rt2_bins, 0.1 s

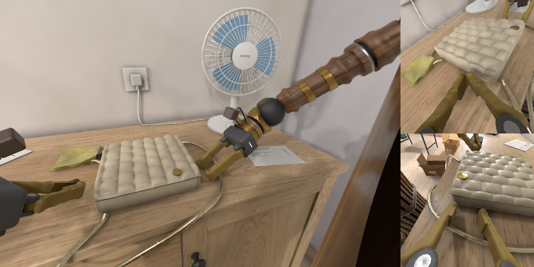R 341 -349 822, 35 76 -55, 85 -50 -15, 42. L 471 -115 843, 23 -82 -53, -96 -26 0, 0. Camera 141 -71 1067, 57 -71 -41, -77 -63 1

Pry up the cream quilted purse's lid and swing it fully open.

0 130 129 133 128 128 128 142 129 127 125 128 128 128 254
